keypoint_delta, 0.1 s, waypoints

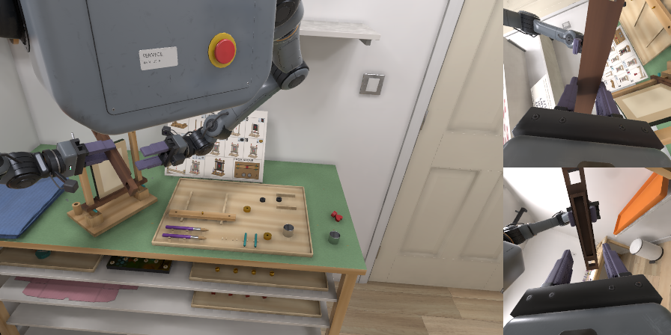R -284 487 818, -69 -10 -72, -42 86 28, 56. L -369 453 798, 69 10 72, -42 86 29, 35. Base. Camera 1593, 3 52 85, 100 -5 0

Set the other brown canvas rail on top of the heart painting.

R499500500501500499501500499 L500500500503492497495509503 B500500500
